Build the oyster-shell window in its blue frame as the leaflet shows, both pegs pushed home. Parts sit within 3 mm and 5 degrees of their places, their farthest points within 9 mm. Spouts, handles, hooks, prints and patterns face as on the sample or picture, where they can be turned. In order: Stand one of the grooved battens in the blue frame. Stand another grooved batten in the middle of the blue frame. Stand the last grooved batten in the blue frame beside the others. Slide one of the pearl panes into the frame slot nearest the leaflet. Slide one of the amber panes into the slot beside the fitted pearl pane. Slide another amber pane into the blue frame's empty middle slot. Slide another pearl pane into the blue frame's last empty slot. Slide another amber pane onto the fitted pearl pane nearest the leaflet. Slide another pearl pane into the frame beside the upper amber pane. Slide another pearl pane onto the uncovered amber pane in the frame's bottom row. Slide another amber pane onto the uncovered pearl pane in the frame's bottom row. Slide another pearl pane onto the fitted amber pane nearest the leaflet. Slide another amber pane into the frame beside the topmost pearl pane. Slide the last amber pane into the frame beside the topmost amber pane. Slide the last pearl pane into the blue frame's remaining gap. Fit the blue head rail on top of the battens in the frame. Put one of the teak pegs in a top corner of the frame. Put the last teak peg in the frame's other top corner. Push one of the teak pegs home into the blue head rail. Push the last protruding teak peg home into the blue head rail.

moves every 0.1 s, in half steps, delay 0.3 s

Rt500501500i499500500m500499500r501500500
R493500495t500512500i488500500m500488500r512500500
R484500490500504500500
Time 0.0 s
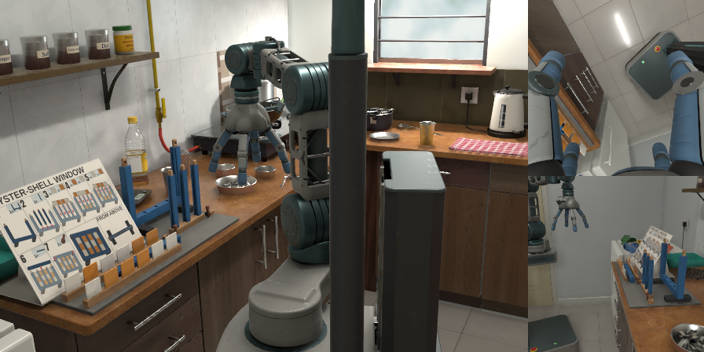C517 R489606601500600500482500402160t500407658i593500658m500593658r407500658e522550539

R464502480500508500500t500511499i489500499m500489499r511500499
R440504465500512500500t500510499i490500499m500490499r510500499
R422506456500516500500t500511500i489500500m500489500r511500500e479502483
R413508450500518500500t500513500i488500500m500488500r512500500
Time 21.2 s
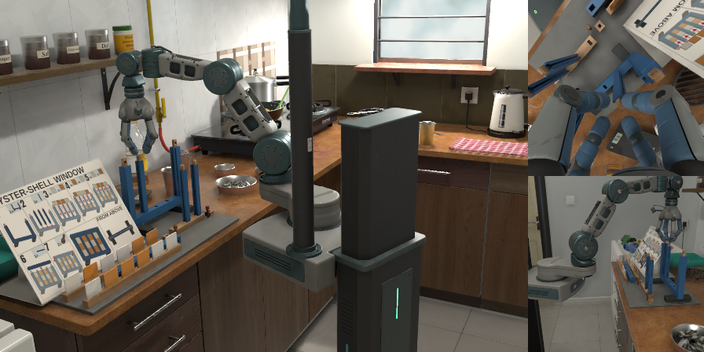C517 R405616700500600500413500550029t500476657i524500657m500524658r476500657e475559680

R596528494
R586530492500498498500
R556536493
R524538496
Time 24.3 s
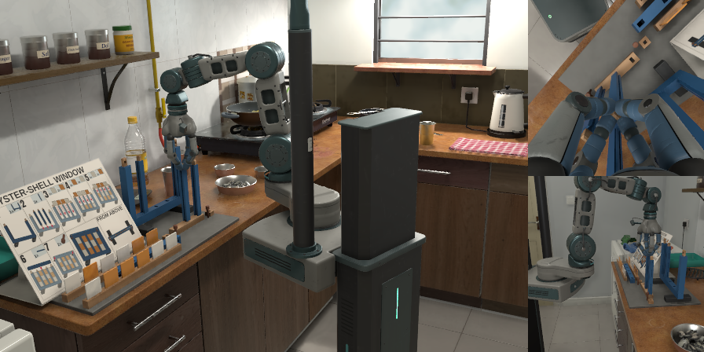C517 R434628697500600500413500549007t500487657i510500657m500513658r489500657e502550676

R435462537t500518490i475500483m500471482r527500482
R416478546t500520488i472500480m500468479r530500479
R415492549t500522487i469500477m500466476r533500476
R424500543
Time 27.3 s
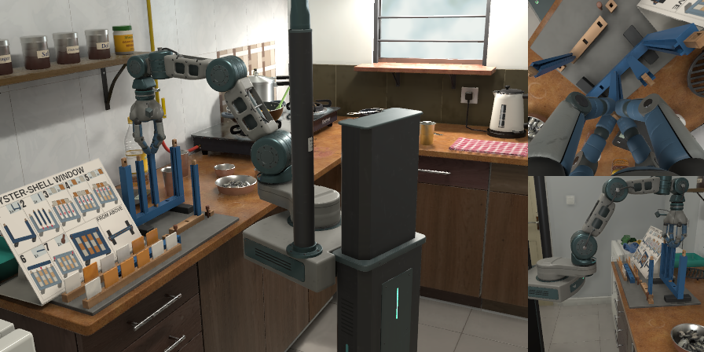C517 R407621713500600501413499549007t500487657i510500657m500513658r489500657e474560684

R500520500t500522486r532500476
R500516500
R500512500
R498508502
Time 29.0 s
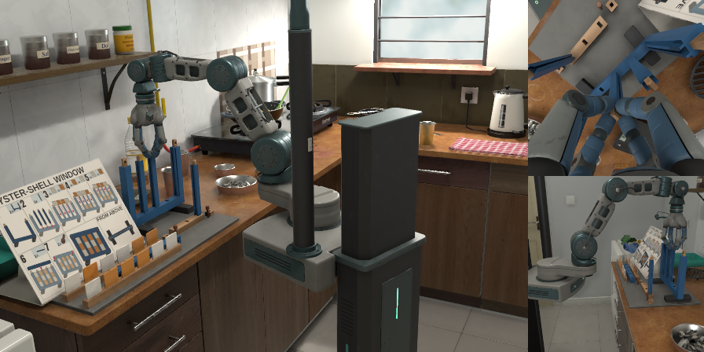C517 R407624713500600500413500549021t500480657i517500657m500520658r482500657e474560684

R500482500t500501500r501500500
R504466499r501500500
R510452500
R536464498e535486500
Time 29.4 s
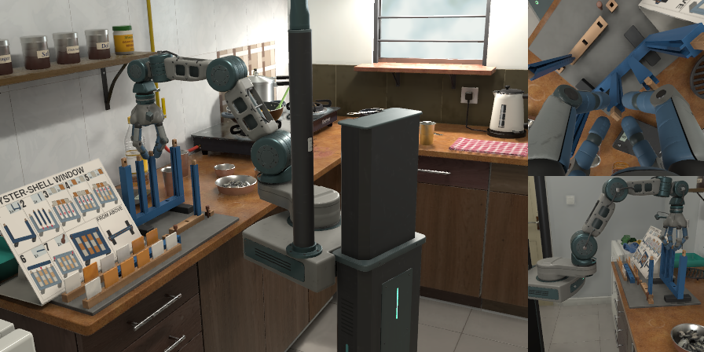C517 R408623713500600500413500549028t500476657i524500657m500524657r475500657e473560683

R570496496
R597520496
R604528493
R598530492
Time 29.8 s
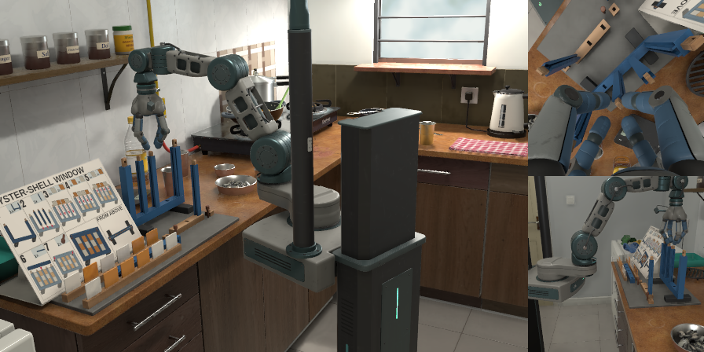C517 R413616712500600500413500549028t500476657i524500658m500524657r476500657e481556683

R592528495
R570532496
R538538496
R512538498
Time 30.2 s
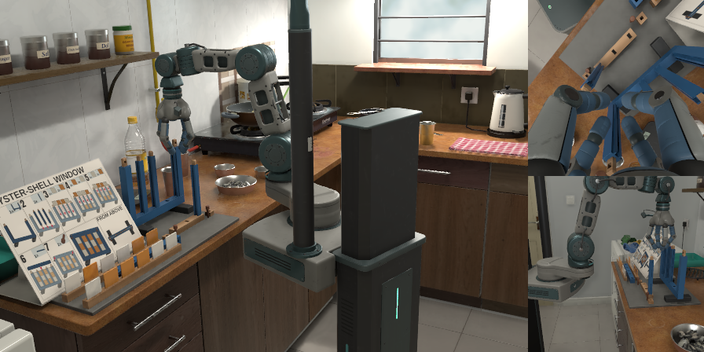C517 R434622711500600501413499549028t500476657i524500658m500524657r476500657e501551680

R502532500
R502520500
R502508500
hold
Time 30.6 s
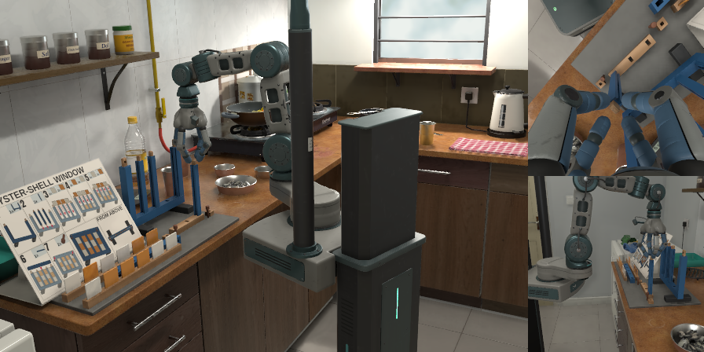C517 R441629711500600500413500549028t500476657i524500658m500524657r476500657e505550680

R500500502
hold
Rt500504500i494500499m500496500r504500500
hold
Rt500504500m500496500r505500500
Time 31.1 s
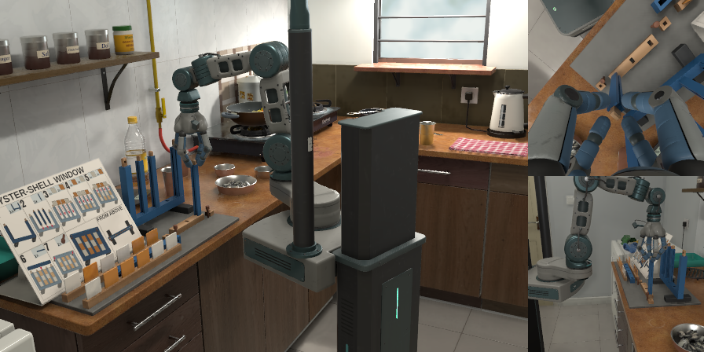C517 R441631711500600500413500549028t500476657i524500658m500524657r476500657e505550680

Rt500504500i495500500m500496500r505500500
Rt500504500m500496500r505500500
Rt500504500i496500500m500496500r505500500
Rt500505500i495500500m500496500r505500500
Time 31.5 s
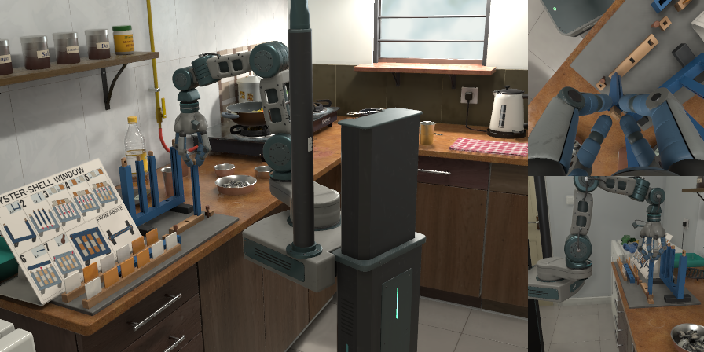C517 R441631711500600500413500549020t500481657i518500657m500520657r480500657e505550680

Rt500505500m500496500r505500500
Rt500505500i496500500m500495500r505500500
Rt500499500i495500500m500501500r505500500
Rt500502499i499500499m500498499r502500499
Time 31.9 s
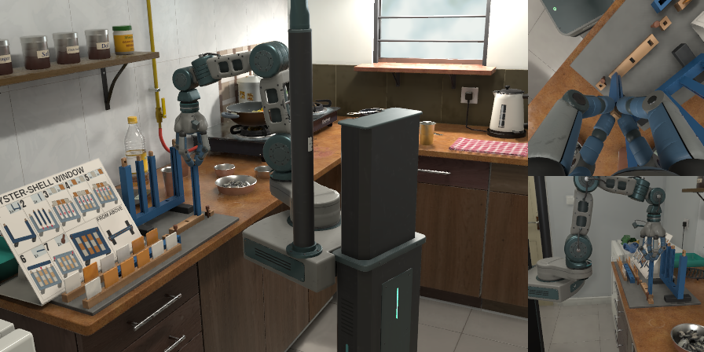C517 R441631711500600500413500549011t500486657i513500657m500516657r486500657e505550680

Rt500510494i487500492m500485492r513500492
Rt500519490i476500484m500473484r525500483
Rt500523485i468500476m500466476r532500476
R500494498t500522486i469500477m500467477
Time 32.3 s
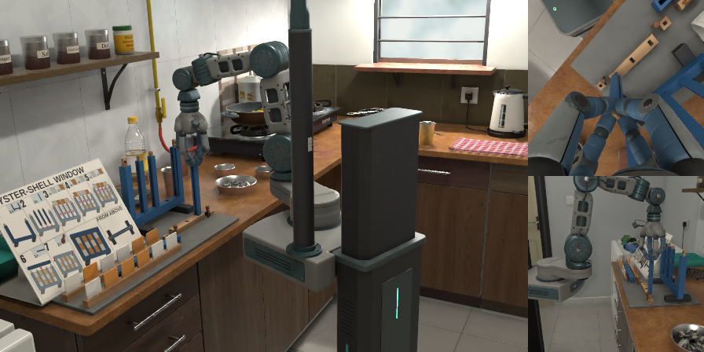C517 R441631711500600500413500549009t500487658i511500657m500515658r488500658e505550680

R500482498
R498468500i470500478
R498456502
R486450511
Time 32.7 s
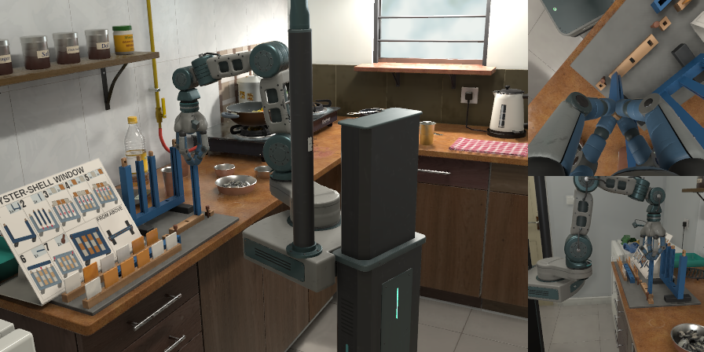C517 R441630710500600500413500549006t500488657i510500656m500514657r490500657e505550680

R461452521
R435462535
R416478544
R412492547
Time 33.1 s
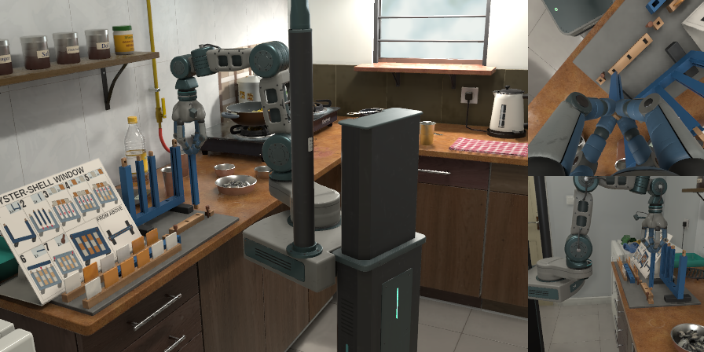C517 R438619713500600500413500549006t500488657i510500657m500514657r490500657e502551680

R422502541
R441506534500502502500
R460506525
R476504514500500502500
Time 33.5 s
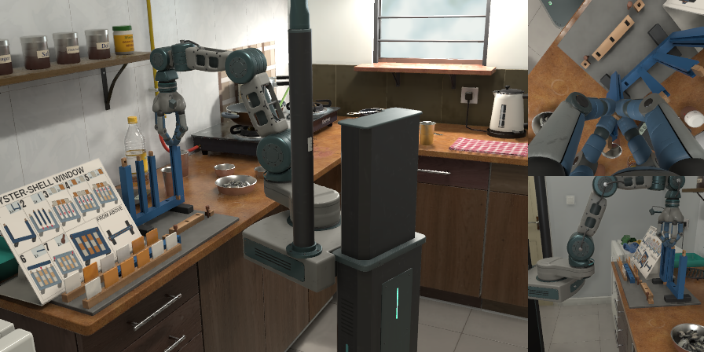C517 R421616722501600500413501549006t500488657i510500657m500514657r490500657e483557687

hold
hold
hold
hold
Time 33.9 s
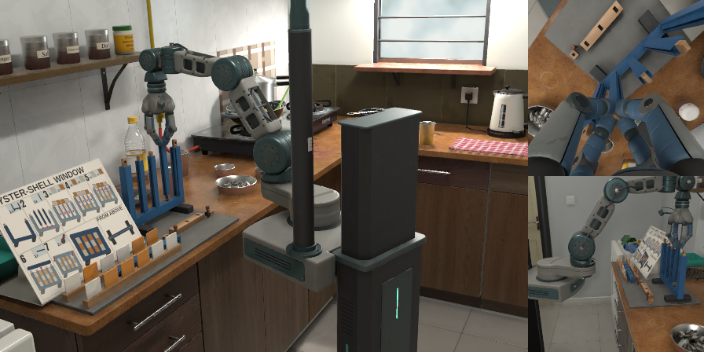C517 R414617725500600500413500549006t500488657i510500657m500514657r490500657e477560690

R498502502
R499502504
R499504504
R499504504
R498504500
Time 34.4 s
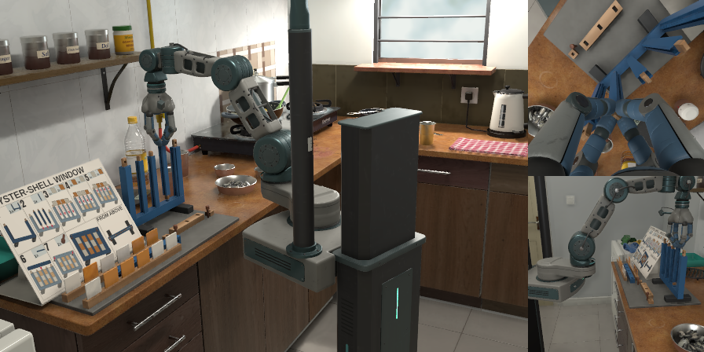C517 R415618725500600500413500549006t500488657i510500657m500514657r490500657e477560690

hold
R500500500
hold
hold
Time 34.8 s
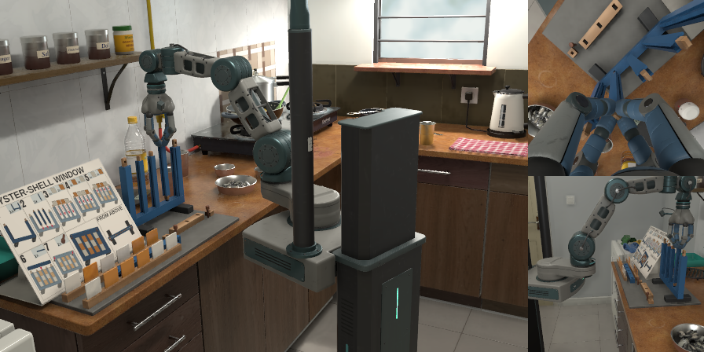C517 R414618726500600500413500549006t500488657i510500657m500514657r490500657e476561690

R500504500
R502508500
R502514498
R504516497
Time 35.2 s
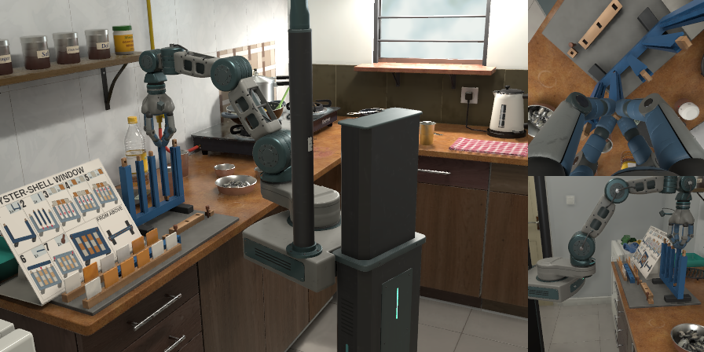C517 R414618726500600500413500549006t500488657i510500657m500514657r490500657e476561690

R504522497
R504528497
R502530498t500520488m500467476
R500530500
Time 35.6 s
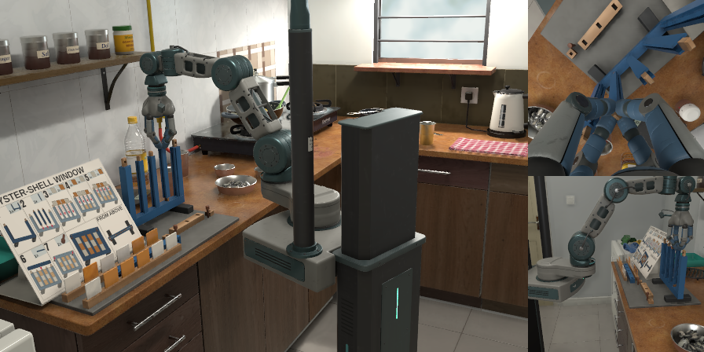C517 R415620726499600500413499549006t500488657i510500656m500514657r490500657e477560690

R500526500
Rt500522486m500468477
R500516502
R498512502
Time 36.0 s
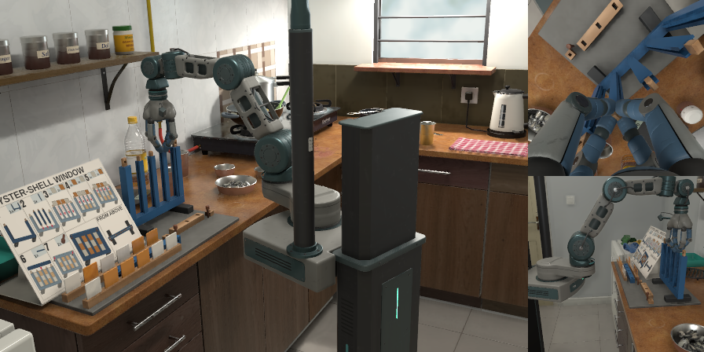C517 R415623725499600500413499549006t500488657i510500656m500514657r490500656e478560690

R498508500
R500506500
R500504500
hold
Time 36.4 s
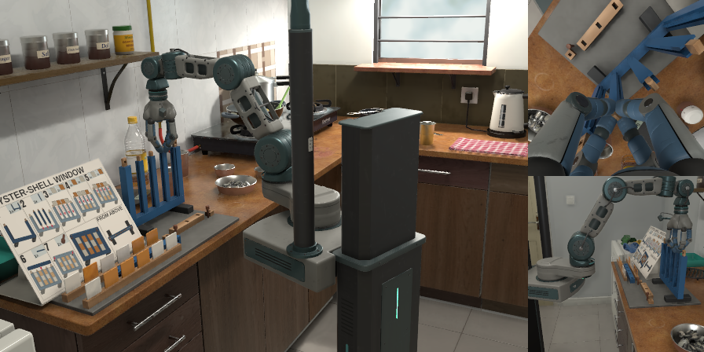C517 R415623725499600500413499549006t500488657i510500656m500514657r490500657e478560690

hold
Rt500511494i484500490m500483490r517500490
Rt500499500i501500500m500499500r501500500
Rt500498500i502500500m500502500r498500500
Rt500496500i504500500m500504500r496500500
Rt500493500i509500500m500508500r491500500
Rt500492500i511500500m500508500r489500500
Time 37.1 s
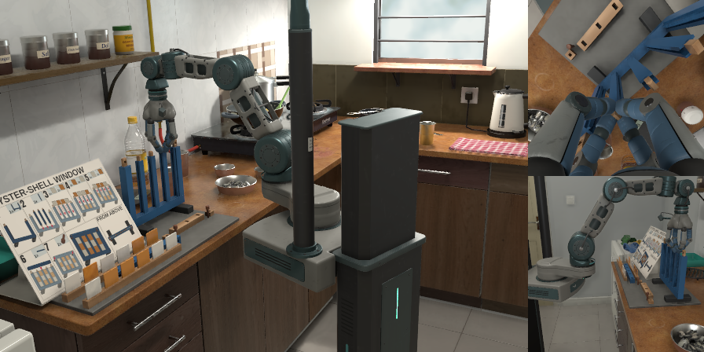C517 R415623725499600500413500549010t500486657i512500657m500515658r488500657e478560690

Rt500495500m500503500r490500500
R500500500i503500500r496500500
R500494500i500500501r500500501
R500484500
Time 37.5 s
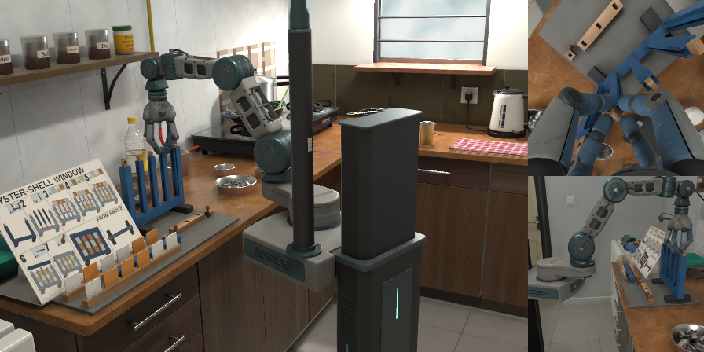C517 R415624725500600500413500549025t500479657i521500657m500523658r478500657e478560690

R500470500r501500500
R500456502
R502452502
R502462500
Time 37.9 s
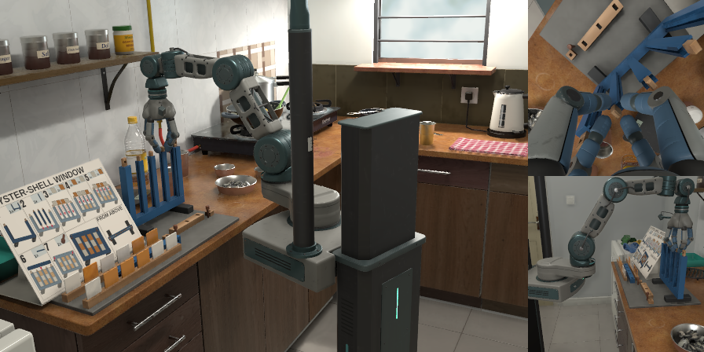C517 R415620725500600500413500549024t500479657i522500658m500521657r478500658e478560690

R500478498
hold
hold
R500500500
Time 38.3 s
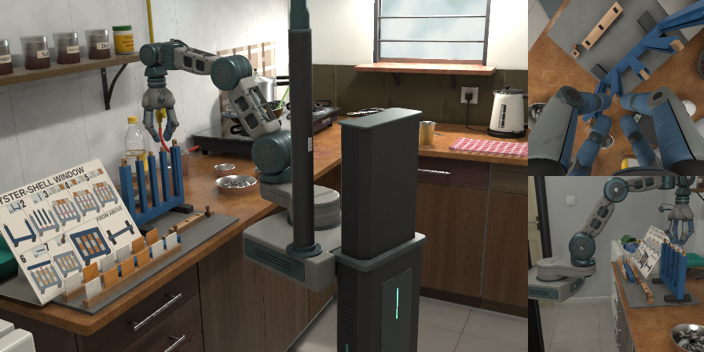C517 R415612725500600500413500549024t500479657i522500658m500521657r478500657e476560689

hold
hold
Rt500510499i506500499m500506499r495500499
Ri511500502r488500503
Rt500511499i514500504m500506500r486500504
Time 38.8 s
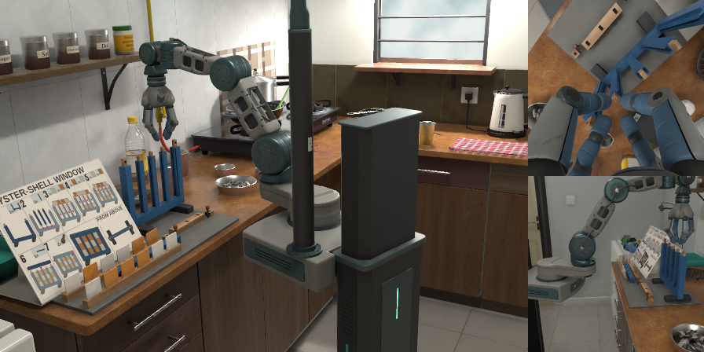C517 R415612725500600500413500549024t500479657i522500658m500521657r478500657e476560689

Rt500513496i514500504m500508501r486500504
Rt500512496i514500503m500506501r486500503
Ri514500502r486500502
Ri514500501r486500501
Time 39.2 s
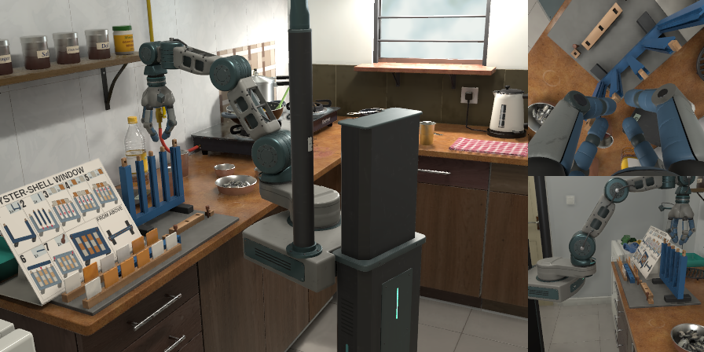C517 R415612725500600500413500549018t500490656i533500660m500527657r467500660e476560689

Ri514500501r486500501
Ri514500501r486500501
Ri514500500r486500500
Ri515500499r486500499
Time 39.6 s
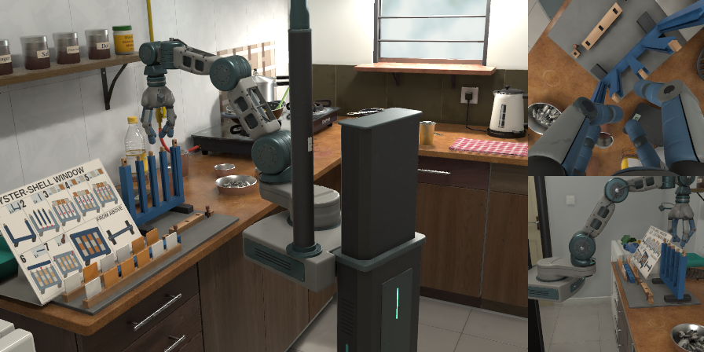C517 R415612725500600500413500549013t500500652i549500663m500532658r451500662e476560689

Ri515500499r485500499
R502500498i514500498r486500498
R506502489i514500497r486500497
R514506475i514500497r486500497
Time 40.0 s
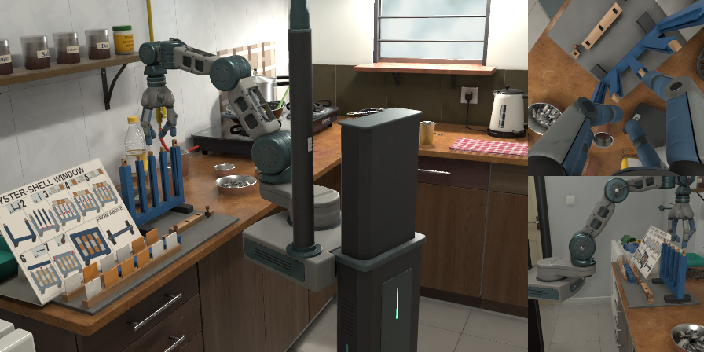C517 R415612725500600500413500549013t500500652i565500663m500532658r435500662e476560689

R531510452i514500496r486500496e552480485
R543514432i514500496r486500496e575478488
R551518417i514500495r486500495e583478484
R547524403i514500494r486500494e577476475
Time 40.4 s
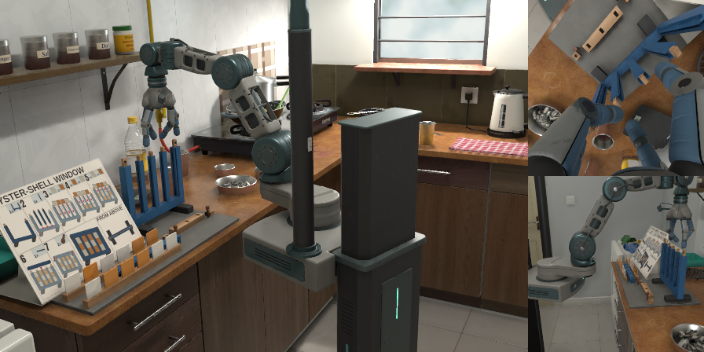C517 R417613721500600500413500549013t500500652i582500660m500532658r418500660e482557686

R536534397i513500494r487500494e560480470
R525542394i513500493r487500493
R513548396i513500493r487500493
R507552397i513500492r487500492
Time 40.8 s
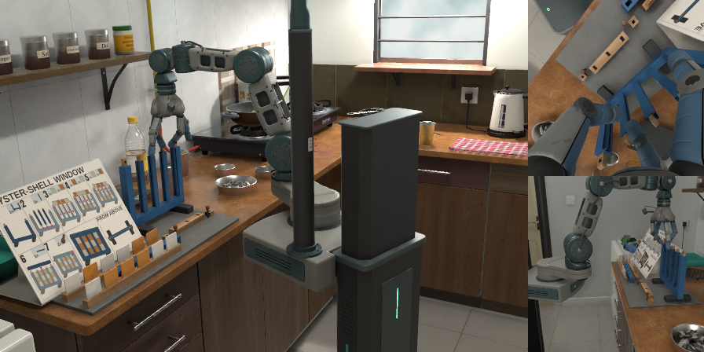C517 R427618703500600501413499549013t500500652i598500654m500532658r402500654e497553681

R506556400501500504500i512500492r488500492
R504558404502500510500i512500491r489500492
R507562408503500518500i510500492r492500494
R506566412507502527500i508500493r493500495
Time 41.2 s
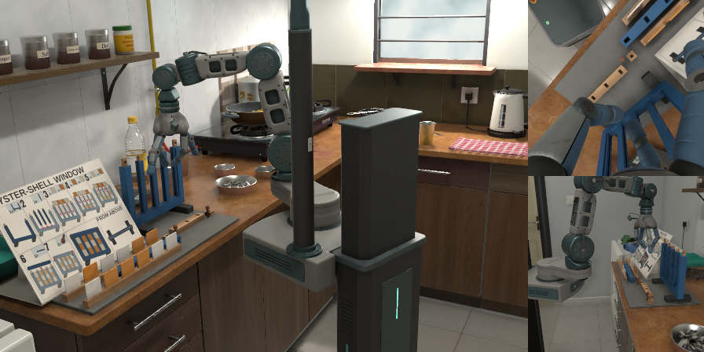C517 R430629681499600501413499550013t500500652i613500646m500532658r387500646e502551675

R507564420510502533500r494500495
R506562428510502537500
R507562434510502539500
R506562438510502537500
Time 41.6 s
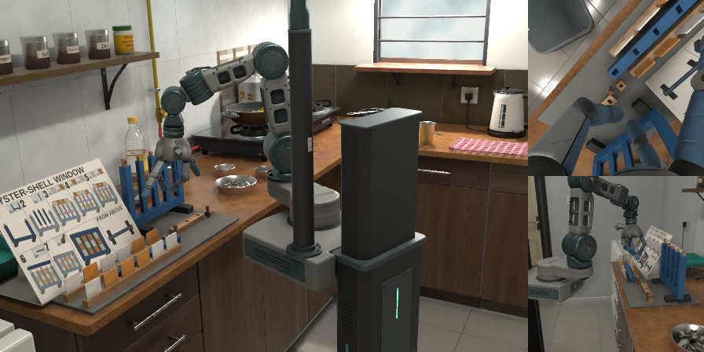C517 R431643662484599505415484550013t500500652i625500637m500532658r376500638e506550672

R505564444509500531500e470512452
R503566455508500525500e467522435
R506564475505500515500e472526440
R500556490
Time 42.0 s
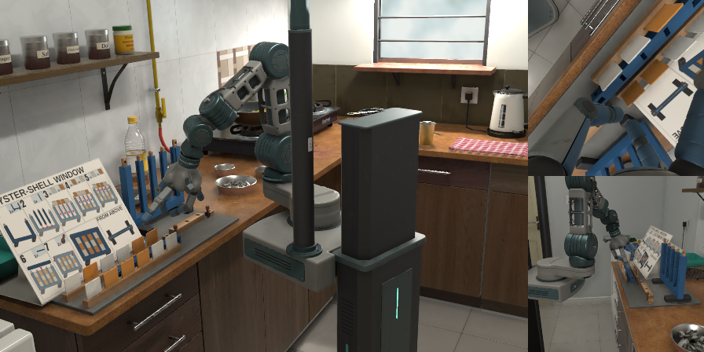C517 R431656648460591513423459549013t500500652i626500636m500532658r374500635e502551666

R496542501
R494524503
R496510503
R498504502
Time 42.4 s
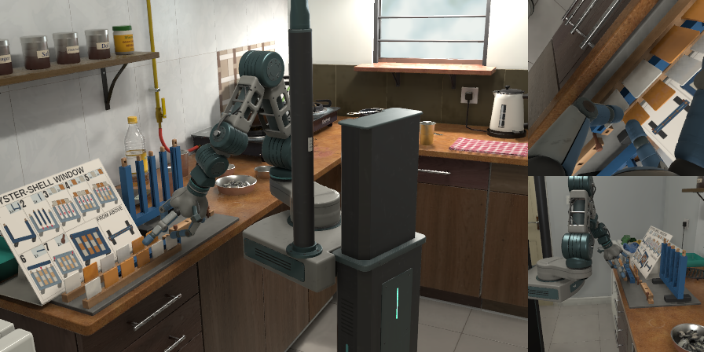C517 R431669643452586516428450548013t500500652i626500636m500532658r373500635e496555656

hold
hold
Rt500506495m500495501
hold
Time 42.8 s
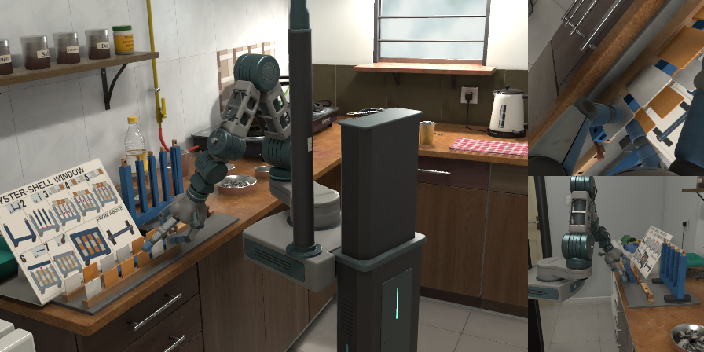C517 R431671644452586516428450548013t500500652i626500636m500532658r373500635e495556655

Rm500495501
Rm500493500
Rm500492499
hold
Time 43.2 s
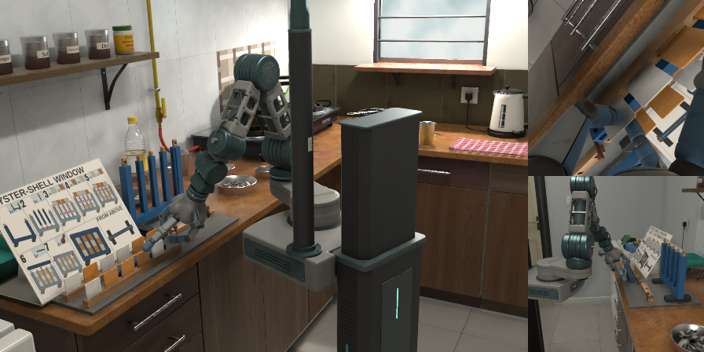C517 R431671644452586516428450548004t500505648i626500636m500529659r373500635e495556655

hold
Rm500495498
Rm500493497
Rt500500501m500491497
